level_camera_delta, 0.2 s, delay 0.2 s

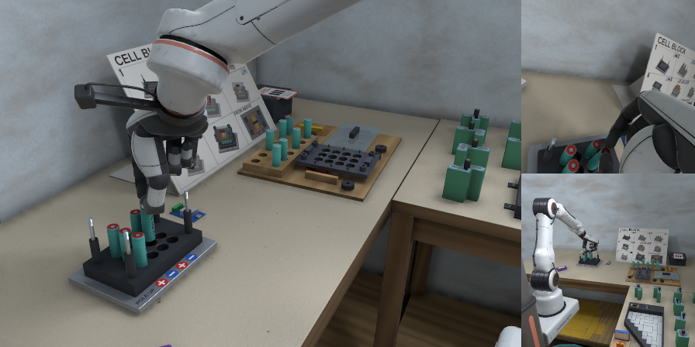R -170 368 645, -11 99 -4, -35 0 93, 2, tips 25 50 155, 26 82 157, 9 64 89, -14 61 79, -31 59 72. Base. Camera 469, 0 44 90, 100 0 0

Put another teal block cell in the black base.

R501506499504500498498t501507497i501493496m500500500r500500500l501500500 B500500500
